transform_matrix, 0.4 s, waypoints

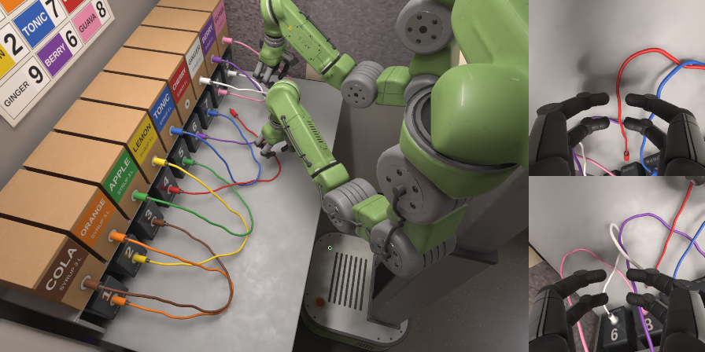R 462 -335 1002, 9 -4 -100, 43 90 0, 24, tips 18 -20 131, 18 20 131, -18 20 131, -18 -20 131. L 398 -130 909, 13 -14 -98, 73 69 0, 19, tips 18 18 131, 18 -18 131, -18 -17 130, -18 17 131. Base. Camera 221 503 1721, 19 -53 -83, -96 -27 -4
right matrix: -0.899 0.429 0.090 0.462 0.427 0.903 -0.040 -0.335 -0.098 0.002 -0.995 1.002; gripper: 0.024; thumb: 0.018 -0.020 0.131; index: 0.018 0.020 0.131; middle: -0.018 0.020 0.131; ring: -0.018 -0.020 0.131
left matrix: -0.675 0.726 0.131 0.398 0.713 0.688 -0.136 -0.130 -0.189 0.002 -0.982 0.909; gripper: 0.019; thumb: 0.018 0.018 0.131; index: 0.018 -0.018 0.131; middle: -0.018 -0.017 0.130; ring: -0.018 0.017 0.131
base: 0.000 0.000 0.000

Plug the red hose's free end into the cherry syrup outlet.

right matrix: -0.899 0.429 0.090 0.462 0.427 0.903 -0.040 -0.334 -0.098 0.003 -0.995 1.002
left matrix: -0.675 0.726 0.132 0.407 0.713 0.688 -0.135 -0.137 -0.189 0.002 -0.982 0.869; gripper: 0.020; thumb: 0.018 0.016 0.131; index: 0.018 -0.016 0.131; ring: -0.018 0.016 0.131
